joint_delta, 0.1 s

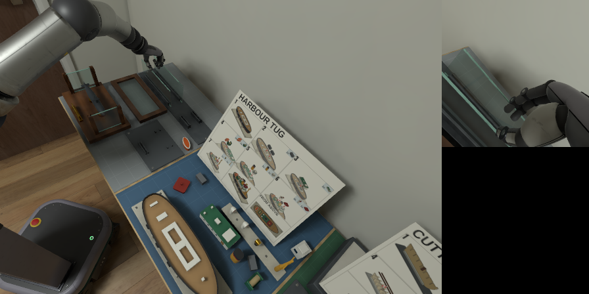R joints 123 30 19 80 84 39 -89, 624 -308 942, 3 -3 -100, 78 -62 4, 18, tips 13 24 104, 20 55 105, 5 54 105, -8 33 55. Torso joints 794. Base. Camera -156 -669 1565, 60 1 -80, 22 -96 15

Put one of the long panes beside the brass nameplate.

R487495501491497496508501t500500500i500500500r500500500 B500500500
